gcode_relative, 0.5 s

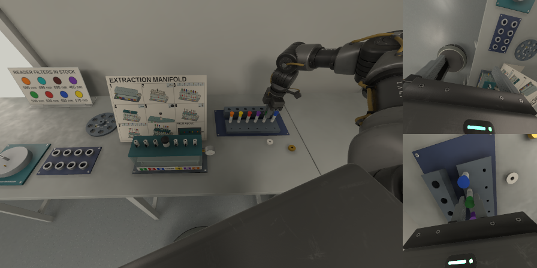R 518 -532 76, 0 1 -100, -94 34 0, 19. L 420 420 380, -1 0 -100, 92 -39 0, 110. Base. Head -21 52. Camera 120 -27 622, 57 -22 -79, -36 -93 0

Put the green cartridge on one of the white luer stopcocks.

T1 G91 G1 X-0.4 Y0.2 Z37.5 A0.0 B0.0 C0.0 S15.4
